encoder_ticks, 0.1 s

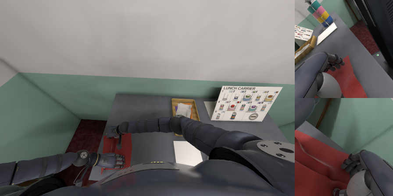R joints 37 -2 -93 66 38 -32 3, 344 200 16, 1 3 -100, 22 98 3, 50, tips 15 14 125, 21 79 126, 4 79 125, -12 80 122, -27 82 109. L joints 31 62 -103 104 119 -20 -111, 170 188 21, -4 -17 -99, 21 96 -17, 91, tips 14 9 122, 21 -97 126, 4 -96 126, -13 -97 122, -28 -98 106. Torso joints 863. Base. Head -9 54. Camera 121 -12 784, 58 -9 -81, -15 -99 0
2473,2021,986,2801,2486,1680,2077,50,15,14,125,21,79,126,4,79,125,-12,80,122,-27,82,109,2399,2755,874,3234,3405,1821,790,91,14,9,122,21,-97,126,4,-96,126,-13,-97,122,-28,-98,106,863,0,0,2048,1950,2667

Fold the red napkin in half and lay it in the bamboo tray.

2473,2021,985,2794,2489,1688,2071,53,14,11,125,21,79,126,4,79,125,-12,80,122,-27,81,109,2379,2761,902,3220,3436,1799,752,96,16,13,121,21,-100,126,4,-99,126,-13,-100,122,-28,-99,105,863,0,0,2048,1950,2666
